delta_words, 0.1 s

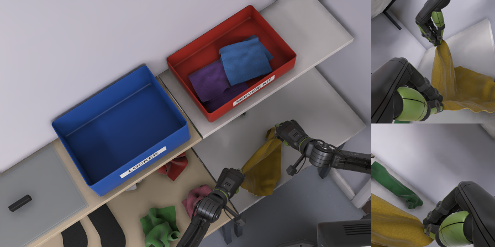R 160 1769 648, -23 92 31, -58 -38 72, 0, tips 14 40 124, 20 49 125, 4 50 125, -12 47 121, -27 49 109. L 17 1770 485, 19 94 29, -50 34 -80, 0, tips 14 -39 126, 20 -50 125, 4 -51 126, -13 -47 122, -28 -49 110. Base. Camera 1932, -9 92 37, 100 10 0

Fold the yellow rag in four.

R right 19 up 5 near 11 tipaway 2 cw 6 tipleft 1t505529486i499482492m501493496r500500500l500500500 L left 3 up 7 away 9 tipaway 1 cw 6 tipright 1t504465483i499518492m501510495r500499500l500500500 B500500500
